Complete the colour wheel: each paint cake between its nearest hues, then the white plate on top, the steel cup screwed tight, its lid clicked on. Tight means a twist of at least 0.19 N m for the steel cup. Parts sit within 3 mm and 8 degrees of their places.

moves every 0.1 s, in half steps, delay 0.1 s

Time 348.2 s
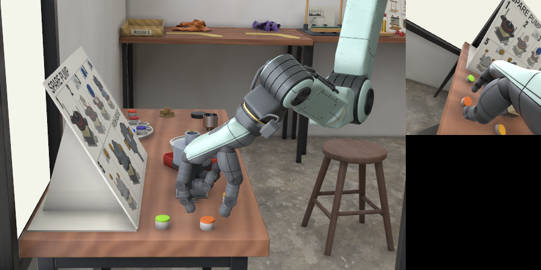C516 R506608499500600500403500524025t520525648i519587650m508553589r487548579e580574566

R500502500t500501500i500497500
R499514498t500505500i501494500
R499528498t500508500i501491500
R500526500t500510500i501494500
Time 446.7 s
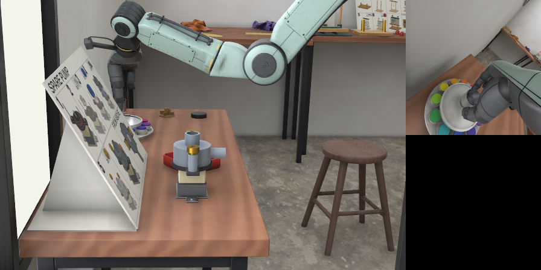C516 R448597648501600500465500594031t520522649i520591650m508553580r487549571e544563607

R500500500501424502500t499500500m500500507r500499507
R500500500499426503500m500499506r500500505
R498500501498430501500m500499505
R498500501498432501500
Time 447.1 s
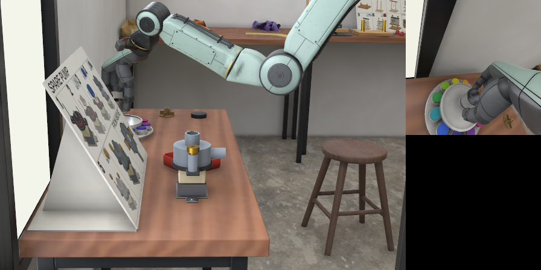C516 R448597648501600500421500561031t520521649i519591650m508552588r487548579e553568611

R500500500498430501500r500500501
R500500500498430501500
R498498501499430503500
R500500500498430501500
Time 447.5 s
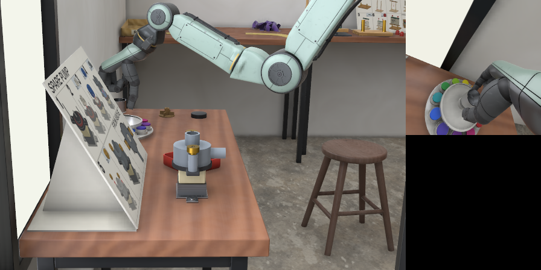C516 R448597648500600501401500512031t520522649i519591650m508552589r487548580e554567617

R500500500498430501500
R498500501498430501500
R500500500497428499500
R500498500497426499500
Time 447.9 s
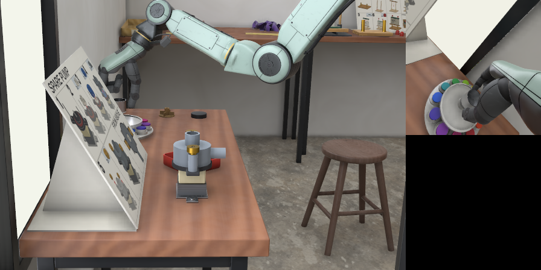C516 R448597648500600501412500453031t520522649i519591650m508552589r487548580e547562625

R500498500497424499500
R500498500497424499500
R500498500497428499500
R500498500497436499500
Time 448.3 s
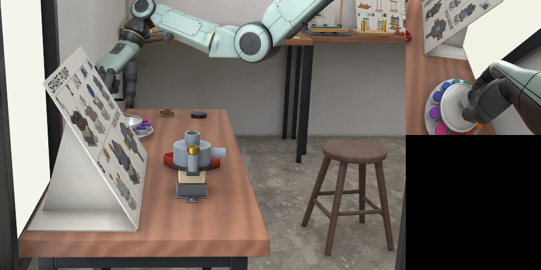C516 R448597648499600500445500417031t520522649i519591650m508552589r487548580e535549634

R499496498499452498500
R499496498499478498500
R502498499
R503500501500500500500
